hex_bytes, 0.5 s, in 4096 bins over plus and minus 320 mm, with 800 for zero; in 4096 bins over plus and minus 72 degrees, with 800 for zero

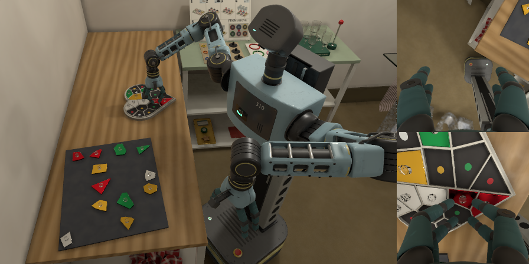R -182 948 1205, 2 100 -7, 97 0 26, 29, tips 19 -22 130, 19 23 131, -19 17 129, -19 -17 129. L 122 710 426, 0 100 0, -59 0 81, 112, tips 19 66 131, 19 -66 131, -19 -66 131, -19 66 131. Base. Camera 995, 3 70 72, 100 -4 0

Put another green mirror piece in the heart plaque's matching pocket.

6BD72278D802803822A2B8008048088007EE80080080A8078007F4807800800800800800800000800800800800800800800800800800800800800800800
